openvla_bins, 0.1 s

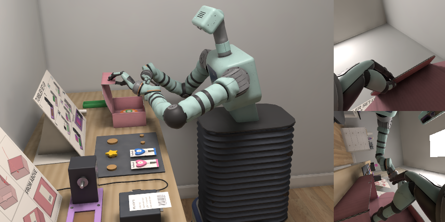R -128 -100 1901, -41 81 -41, 28 -31 -91, 81, tips 12 -10 103, 18 89 104, 3 90 105. L -250 -138 1741, -90 17 39, 32 87 37, 1, tips 14 -36 103, 18 -47 105, 2 -51 108. Base. Camera 690, -3 -93 -36

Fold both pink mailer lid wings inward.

128 128 128 128 128 128 255 127 128 128 128 128 128 128 128 128 128 130 129 128 127 131 0 128 128 128 128 128 128 128 128 128 128 128 128
